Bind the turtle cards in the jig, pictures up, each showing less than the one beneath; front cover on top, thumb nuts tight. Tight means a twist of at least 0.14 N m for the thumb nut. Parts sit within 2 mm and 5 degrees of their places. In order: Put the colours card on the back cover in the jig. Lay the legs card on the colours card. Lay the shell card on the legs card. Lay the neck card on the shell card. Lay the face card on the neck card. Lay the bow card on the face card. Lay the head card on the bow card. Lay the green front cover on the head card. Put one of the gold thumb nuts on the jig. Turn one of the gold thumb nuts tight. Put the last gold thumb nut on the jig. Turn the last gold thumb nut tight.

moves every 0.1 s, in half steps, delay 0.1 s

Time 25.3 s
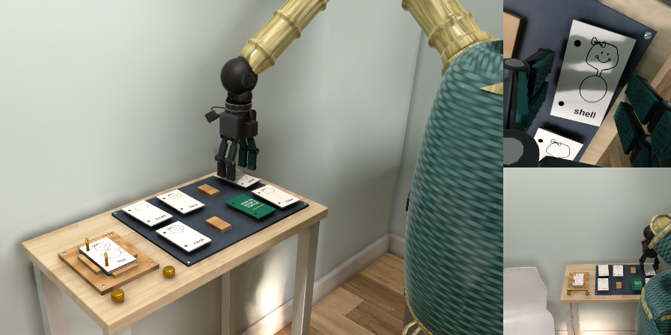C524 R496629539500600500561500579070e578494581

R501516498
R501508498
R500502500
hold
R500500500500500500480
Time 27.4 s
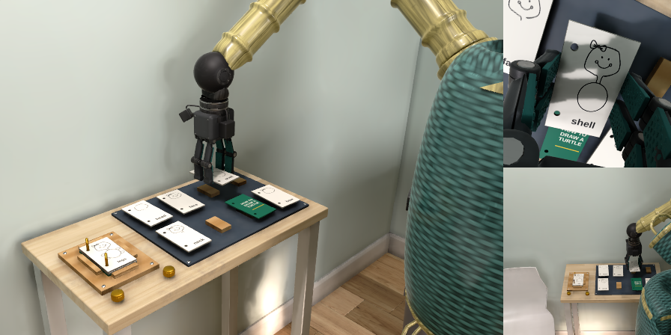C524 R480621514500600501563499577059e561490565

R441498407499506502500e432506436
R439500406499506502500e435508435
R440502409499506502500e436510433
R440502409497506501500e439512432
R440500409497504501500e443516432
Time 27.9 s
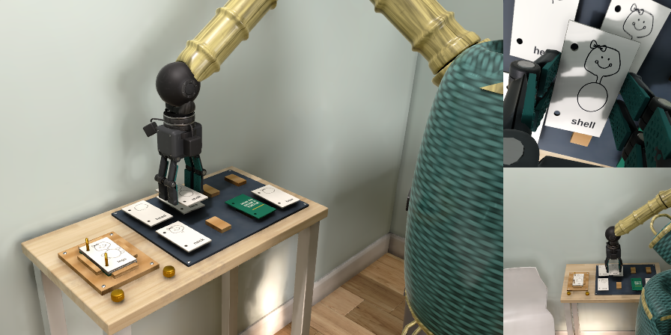C524 R463621489500600500568500574059e543493546

R442500410499504502500e446520431
R442500410499506502500e446522429
R442500410e449524428
R443500413500504500500e452526432
R449500424e459526440
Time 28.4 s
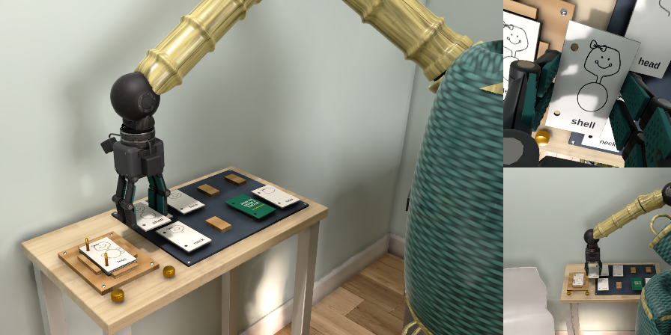C524 R448621465501600500570499571059e528499526

R458500437e470522451
R472500456e480516467
R484500473
R492500488499500502500
hold
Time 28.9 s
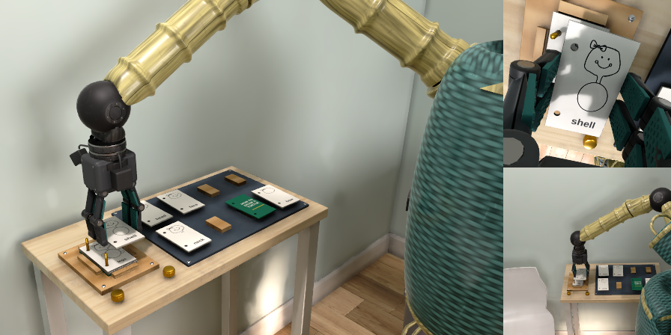C524 R441622454500600500571500571059e523503518

hold
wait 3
R502500501
hold
R502500501
hold
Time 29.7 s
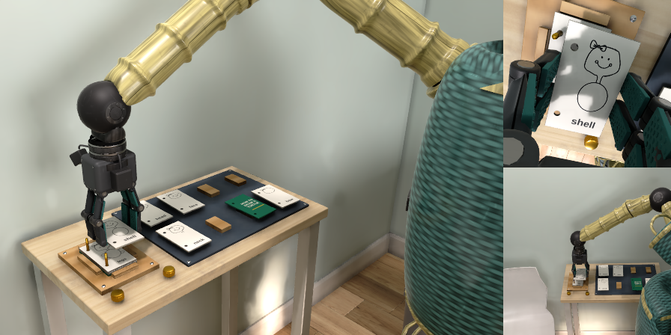C524 R441622454500600500571500571059e523503518

hold
hold
R492500494
R486502487
R485506484
R487508485
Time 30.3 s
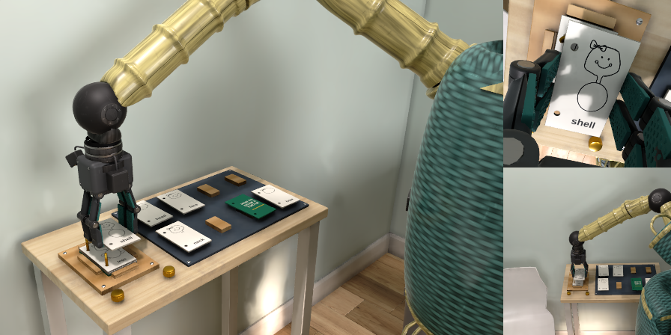C524 R439622452500600500571500571059e522504516

R492508490
R495508496
R500512500
R502516501
R501516498
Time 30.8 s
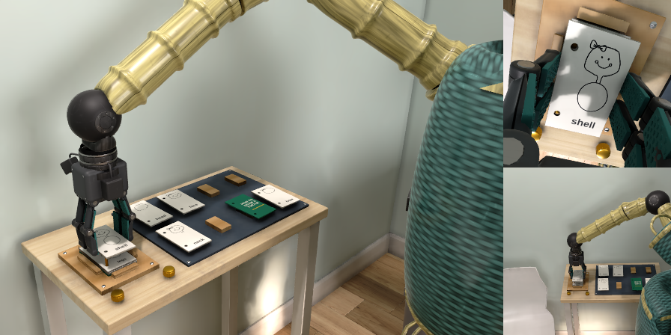C524 R438625451500600500571500571059e520506514

R501516498e493512501
R500510500
hold
hold
hold
R500504500
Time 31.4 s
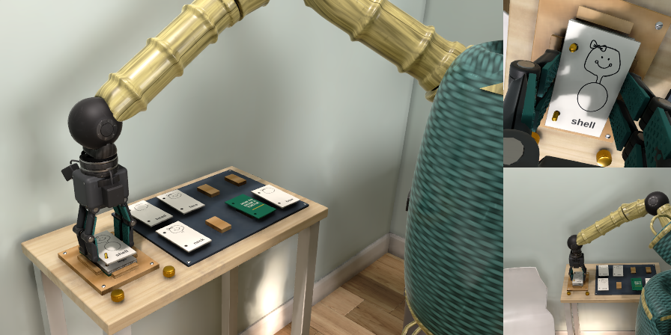C524 R438628450500600500571500571059e519508514

R500510500
R500512500
R500510500500500500511
R500506500
hold
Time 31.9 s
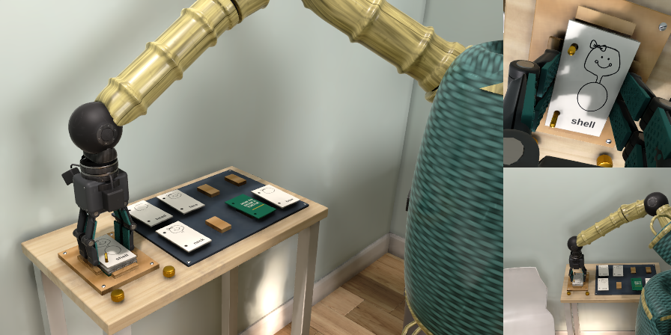C524 R437630451500600500571500571070e518509514

hold
hold
hold
R500488500
R500476500
R504460502
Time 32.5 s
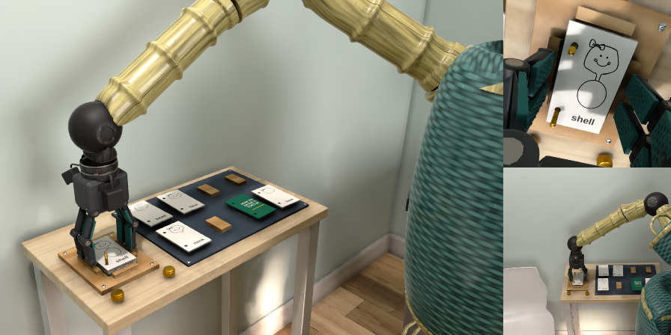C524 R437628451500600500571500571070e519508514

R507452503e517476512
R522462510e521474521
R540480523e527468528
R564494534500498500500e536462536
R578500540e544458544
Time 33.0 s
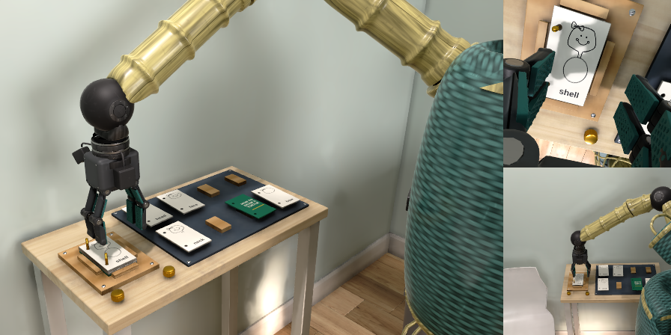C524 R446620455499600500570500571070e526499520

R588506544501498498500e545462545
R585510545501496498500e544466542
R577516544e538472537
R563518535e529480529
R544518524
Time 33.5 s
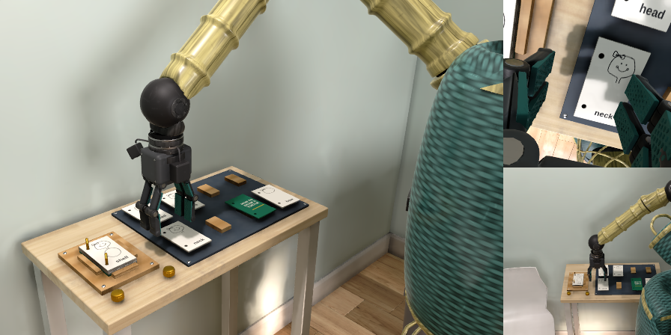C524 R467623467499600500569501572070e537490530

R525512513
R513506506
hold
hold
hold
R498508499
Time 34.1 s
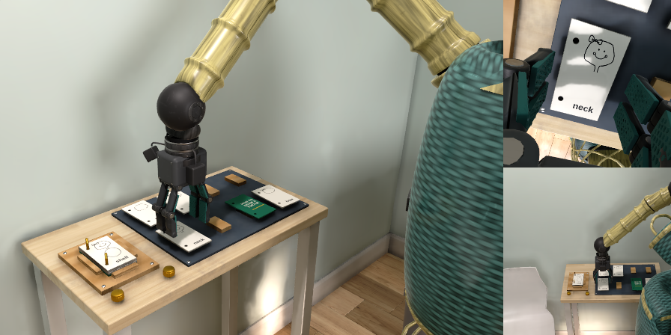C524 R471625469500600500569500572070e538489531

R500516500
R500522500
R500524500
R498522499
R499516497
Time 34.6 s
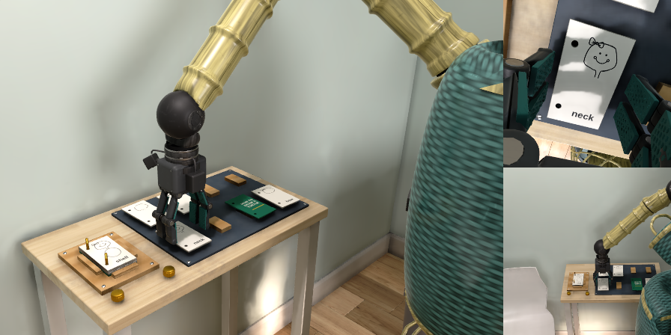C524 R471630469500600500569500572070e536492530

R501508498
hold
R501500503
R499500502500500500480
Re499504508
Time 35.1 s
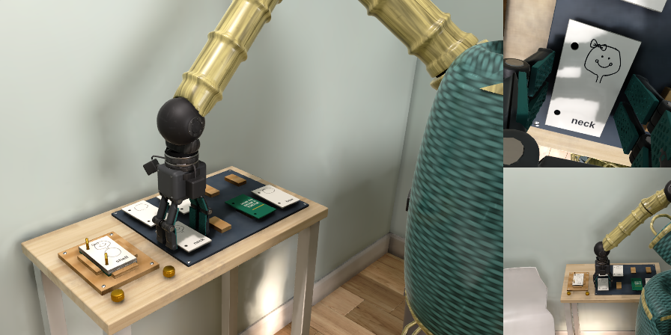C524 R471632469500600500569500572070e535492529

hold
hold
hold
hold
R500490500
R500480500
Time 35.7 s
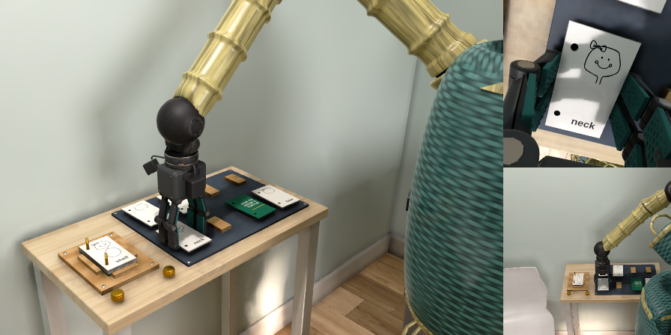C524 R471632469500600500569500572059e535492530

R499464497
R495454496
R482456492e508492506
R465470484e492508499
R444488472500502500500e473522481
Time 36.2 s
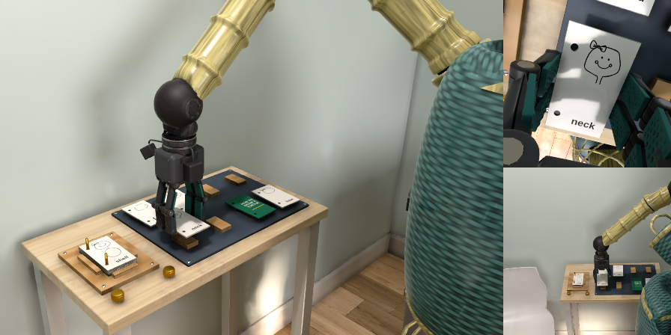C524 R468622467500600500569500572059e538490531

R429498463
R422502460500502500500
R422504460500502500500
R430502466499502502500e462536467
R444502472e470530475
